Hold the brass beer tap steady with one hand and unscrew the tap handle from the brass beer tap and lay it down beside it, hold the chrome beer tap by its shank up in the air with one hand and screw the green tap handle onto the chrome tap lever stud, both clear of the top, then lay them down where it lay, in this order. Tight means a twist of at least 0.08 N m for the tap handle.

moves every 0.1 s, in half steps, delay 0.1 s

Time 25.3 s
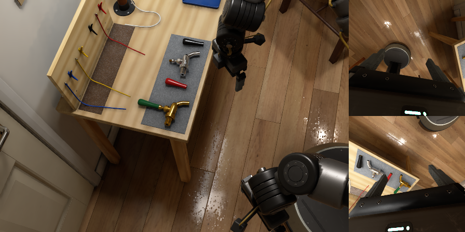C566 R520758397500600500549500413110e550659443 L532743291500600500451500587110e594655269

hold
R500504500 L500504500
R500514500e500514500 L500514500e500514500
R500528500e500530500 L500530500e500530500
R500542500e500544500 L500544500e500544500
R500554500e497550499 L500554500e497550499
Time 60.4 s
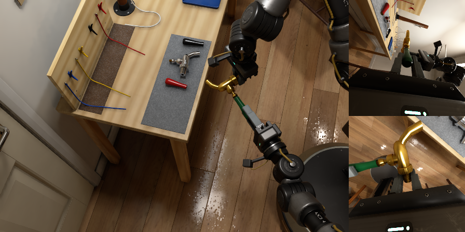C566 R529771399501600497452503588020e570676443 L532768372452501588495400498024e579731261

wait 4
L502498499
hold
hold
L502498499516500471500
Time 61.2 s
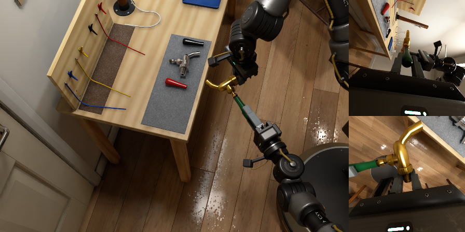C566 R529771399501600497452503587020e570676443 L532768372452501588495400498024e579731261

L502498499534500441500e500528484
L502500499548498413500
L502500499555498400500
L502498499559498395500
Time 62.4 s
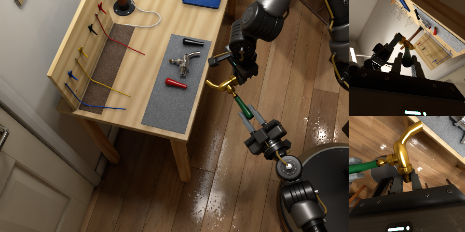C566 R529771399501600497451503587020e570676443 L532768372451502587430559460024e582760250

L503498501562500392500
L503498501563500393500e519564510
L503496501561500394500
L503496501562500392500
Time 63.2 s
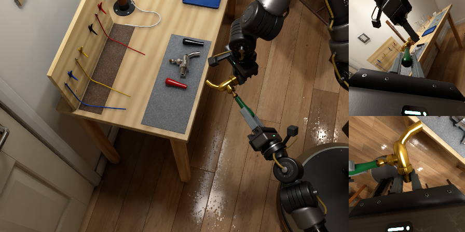C566 R529771399501600496451504587020e570676444 L532768371452501587559574532024e589784255

L501496502560500393500
L501498502561500390500
L500498500560500393500
L502500499560498393500e523540542
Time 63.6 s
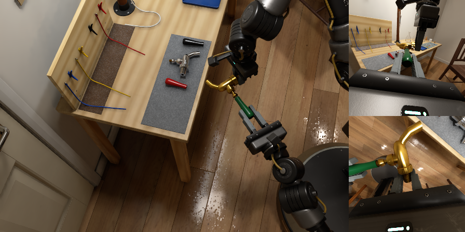C566 R529771399501600496452504588020e570676444 L532767372452501587587500548024e594794262

L502500499560500393500e520530537
L502498499560500393500e513518525
L502498499562500392500e506508511
L504498498560500393500e501502502
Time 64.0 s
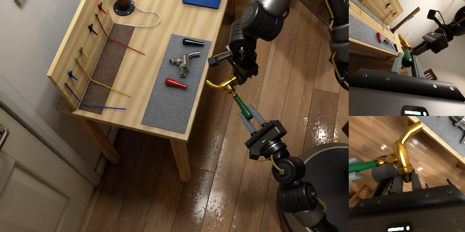C566 R529771399501600497452503587020e570676443 L532768372451502587558426534024e598800269

L504498498559500395500e499500494
L503498496555500404500e502502499
L503500496548500420500e504506500
L503498496530500450500
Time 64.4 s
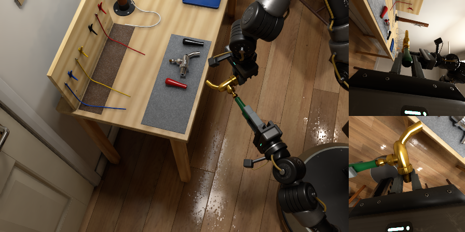C566 R529771399501600497451503587020e570676443 L532768371452502587495400499024e598800269

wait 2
L501500497
hold
L499500498501500502510
L500500500499500503500
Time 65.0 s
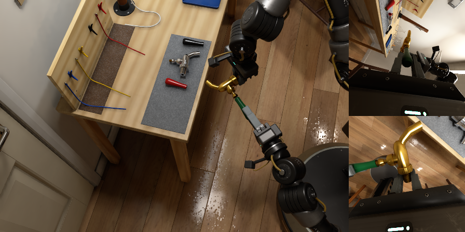C566 R529771399501600497451503587020e570676443 L532767371452502588480403491023e598801269

L498500501489500517500
L500500500475500543500
L500500500461500571500e481472465
L502498499450502593500
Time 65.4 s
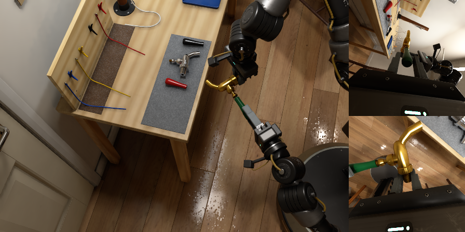C566 R529771399501600497452503588020e570676443 L532767372452502588492400498033e597799268

L500500500443502606500
L502500499439502610500
L502500499440502607500e475448461
L502498499440502607500
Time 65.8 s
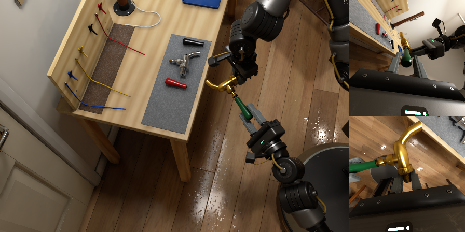C566 R529771399501600497452503588020e570676443 L532768372451502587554422532033e593792260

L500498500441504609500
L500500500440502607500e478444471
L502500499440502607500
L502500499440502607500
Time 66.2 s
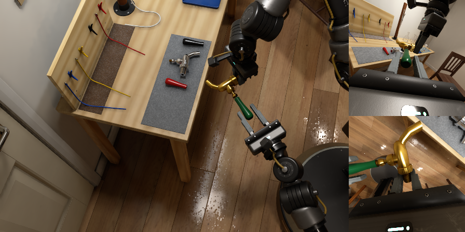C566 R529771399501600497452503588020e570676443 L532767372452502588587494548033e588782254

L502500499441502609500e480438484
L500498500441502609500
L502500499440502607500
L500500500440502607500
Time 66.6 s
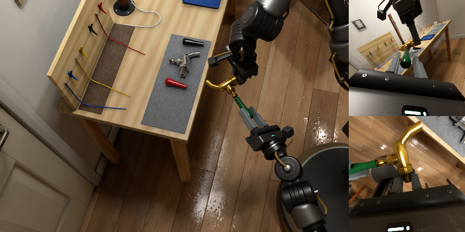C566 R529771399501600497452503588020e570676443 L532767372452502587563570534033e584770250

L502500499440502607500e486438499
L500498500441502609500
L502498499441502609500e485430510
L501500502440502607500
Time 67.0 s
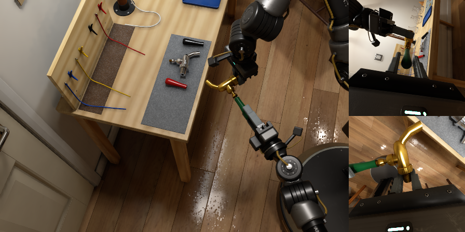C566 R529771399501600497452503588020e570676443 L532767371451502587497600496033e582758250

L503500501438502608500
L500500500438502608500e493436520
L502500499441504609500
L500498500442504607500e496458518
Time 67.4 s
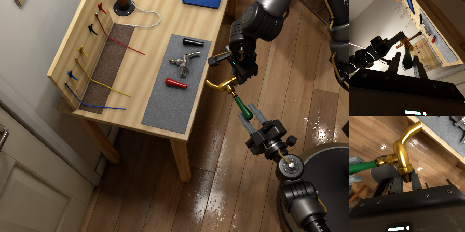C566 R529771399501600497452503588020e570676443 L532768372451502587433564461033e580745253

Re501502502 L500500500441502609500e499484507
Re499502503 L500500500441502609500e499496503
L502500499441502609500e498494501
L502498499440502607500e500494504
